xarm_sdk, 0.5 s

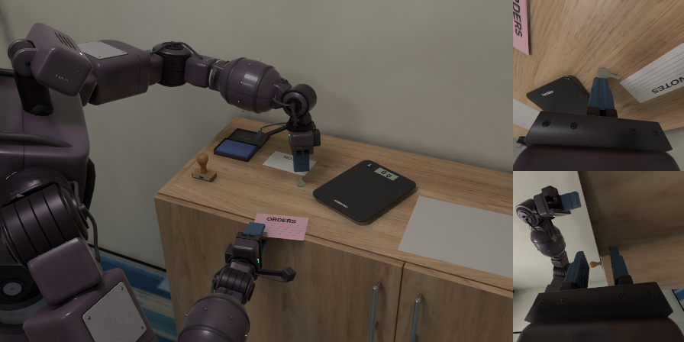R 547 34 -1, 56 83 -1, 0 -1 -100, 36. L 720 185 56, -5 -17 -98, 26 95 -18, 0. Camera 232 -1045 940, 24 79 -56, 95 -32 -5
right.set_servo_cartesian([547.4, 34.2, -1.3, -90.8, -0.2, -33.9])
right.set_gripper_position(326)
left.set_servo_cartesian([720.4, 184.6, 55.6, -169.7, 0.1, 164.6])
left.set_gripper_position(0)

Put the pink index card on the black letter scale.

right.set_servo_cartesian([552.6, 41.1, -1.3, -90.8, -0.2, -33.9])
right.set_gripper_position(1)
left.set_servo_cartesian([720.5, 185.0, 55.8, -169.9, 0.1, 164.4])
left.set_gripper_position(3)
